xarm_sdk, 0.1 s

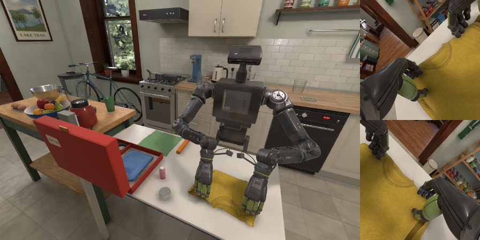R 568 -29 827, 0 1 -100, 98 18 1, 43, tips 15 18 124, 21 76 126, 4 76 125, -13 76 121, -28 78 109. L 563 154 826, 0 -1 -100, -98 18 -1, 42, tips 15 -19 124, 21 -76 126, 4 -75 126, -12 -76 122, -28 -78 109. Base. Camera 1110 73 1469, -81 -37 -45, -41 91 1
right.set_servo_cartesian([568.3, -28.6, 827.2, 179.6, -0.5, 100.4])
right.set_gripper_position(378)
right.move_thumb(15.4, 17.9, 124.2)
right.move_index(21.2, 75.5, 125.5)
right.move_middle(4.2, 75.7, 125.4)
right.move_ring(-12.8, 75.6, 121.4)
right.move_little(-28.0, 78.0, 109.1)
left.set_servo_cartesian([563.0, 154.5, 826.4, -179.7, -0.4, -100.3])
left.set_gripper_position(372)
left.move_thumb(14.5, -18.6, 124.5)
left.move_index(20.8, -75.8, 125.9)
left.move_middle(4.0, -75.4, 125.5)
left.move_ring(-12.3, -75.7, 121.8)
left.move_little(-28.0, -78.0, 109.0)
base.move(0.0, 0.0, 0.0)

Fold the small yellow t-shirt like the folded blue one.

right.set_servo_cartesian([568.7, -28.7, 822.7, 179.6, -0.5, 100.5])
right.set_gripper_position(381)
right.move_thumb(15.3, 17.4, 124.2)
right.move_index(20.9, 76.0, 125.3)
right.move_middle(4.5, 76.1, 125.6)
right.move_ring(-12.7, 75.6, 121.4)
right.move_little(-27.9, 78.2, 109.1)
left.set_servo_cartesian([563.0, 154.2, 821.3, -179.7, -0.4, -100.3])
left.move_thumb(14.7, -18.3, 124.5)
left.move_index(20.8, -75.7, 125.9)
left.move_middle(4.1, -75.2, 125.7)
left.move_little(-28.0, -78.2, 109.0)
